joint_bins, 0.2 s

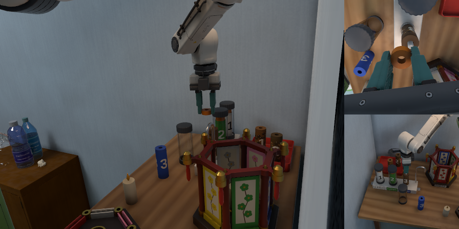R joints -19 96 -121 113 83 -59 -139, 558 427 216, 0 0 -100, 100 2 0, 32. Torso joints 591. Base. Camera 701 -395 490, -29 90 -32, 96 28 -9

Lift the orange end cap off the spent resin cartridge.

115 126 129 134 124 125 149 0 127 128 128 128
